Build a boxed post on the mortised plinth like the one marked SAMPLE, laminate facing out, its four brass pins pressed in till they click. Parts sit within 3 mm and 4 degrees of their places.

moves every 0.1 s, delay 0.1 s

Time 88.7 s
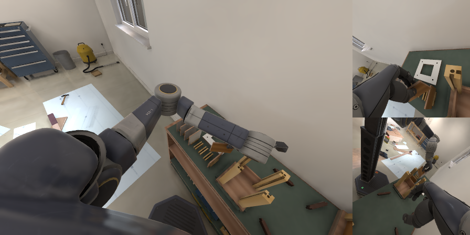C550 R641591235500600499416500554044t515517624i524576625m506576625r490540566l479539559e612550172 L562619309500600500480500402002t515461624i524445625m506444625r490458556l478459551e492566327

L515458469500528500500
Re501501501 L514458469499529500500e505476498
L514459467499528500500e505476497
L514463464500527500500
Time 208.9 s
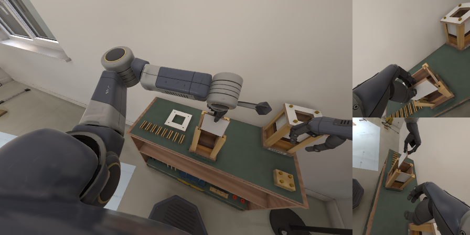C550 R608592297500600499435501576028t514525625i524568625m506569625r490540566l479539559e625543202 L542593327500600500461500408002t515463624i525447626m506445625r490458556l478458551e458544334

hold
L499499499
hold
hold
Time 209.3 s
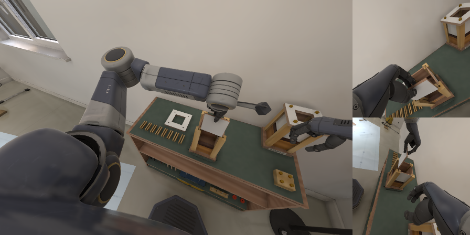C550 R608592297500600500435501576028t514525625i524568625m506569625r490540566l479539559e625544202 L542593327500600500461500408002t515463624i525447626m506445625r490458556l478458551e459544334

L497499500
hold
hold
hold
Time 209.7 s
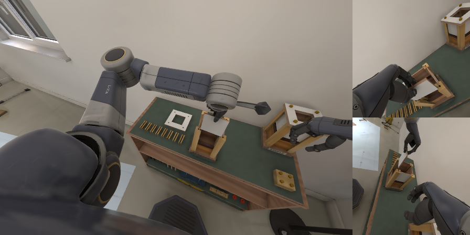C550 R608592297500600499435501576028t514525625i524568625m506569625r490540566l479539559e625544202 L541593327500600500461500408002t515463624i525447626m506445625r490458556l478458551e458544334

L499501499501499500500
L499503500501497500500t503482493r500499499
L500504500501496500500
L500505500502497500500
L499505500501498500500
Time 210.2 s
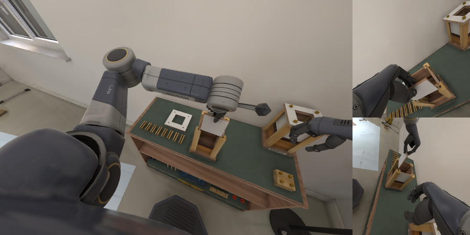C550 R608592297500600499435501576028t514525625i524568625m506569625r490540566l479539559e625544202 L542594327500600501465501407002t515463624i525447626m506445625r490457556l478458551e460544334

L498504499
L498504499
L498504499
L498503499
